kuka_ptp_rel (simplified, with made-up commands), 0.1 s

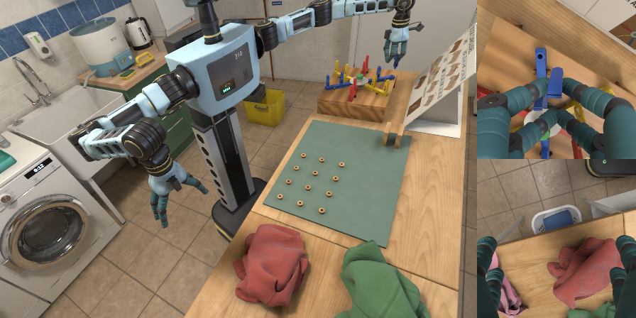R joints -52 85 69 114 -86 107 110, 361 -440 258, 0 0 -100, 0 100 0, 112, tips 19 -66 131, 19 66 131, -19 66 131, -19 -66 131. L joints 94 81 -90 62 -90 94 -63, 423 621 196, 0 -1 -100, 70 -71 1, 5, tips 19 10 129, 19 -11 130, -19 -4 130, -19 5 130. Torso joints 726. Base. Camera 840 -543 776, -62 40 -68, 68 71 -19

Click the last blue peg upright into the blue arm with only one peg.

L: PTP_REL {A1 -1.24, A2 0.17, A3 -0.34, A4 0.17, A5 0.59, A6 -1.47, A7 -0.01}
L: GRIP(0.0)
